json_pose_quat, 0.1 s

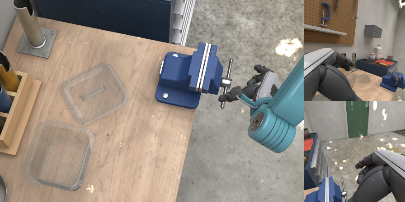R 337 -416 326, 57 -34 -75, -57 -82 -6, 81, tips 15 -12 123, 18 106 124, 4 63 111. L 436 85 280, -21 -82 -53, -81 45 -37, 96, tips 15 12 123, 21 -106 124, 4 -106 125. Camera 418 114 1366, 9 -39 -92, -97 -23 0
{"right": {"position": [0.337, -0.416, 0.326], "rotation": [0.077, 0.890, -0.290, 0.343], "gripper": 0.081, "thumb": [0.015, -0.012, 0.123], "index": [0.018, 0.106, 0.124], "middle": [0.004, 0.063, 0.111]}, "left": {"position": [0.436, 0.085, 0.280], "rotation": [0.308, 0.366, -0.794, 0.376], "gripper": 0.096, "thumb": [0.015, 0.012, 0.123], "index": [0.021, -0.106, 0.124], "middle": [0.004, -0.106, 0.125]}}

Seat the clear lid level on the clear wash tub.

{"right": {"gripper": 0.071, "index": [0.016, 0.106, 0.124], "middle": [0.006, 0.043, 0.078]}}
